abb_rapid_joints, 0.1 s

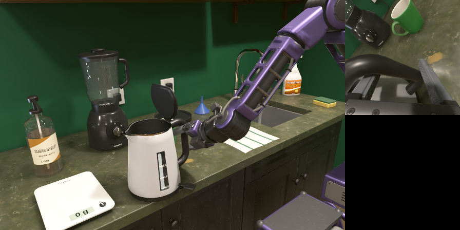R joints -59 32 8 110 -93 53 6, 421 440 99, 86 6 -50, -35 -65 -68, 67. Torso joints 78. Camera -208 887 470, 78 -53 -34, -57 -82 -4
MoveAbsJ [-59.4,32.3,8.0,109.9,-93.3,53.4,6.2], vmax, fine, tool0;
g_MoveTo 67.4;
Set_torso [78.2];

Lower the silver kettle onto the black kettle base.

MoveAbsJ [-59.4,31.2,8.3,109.8,-92.7,53.5,8.1], vmax, fine, tool0;
g_MoveTo 65.7;
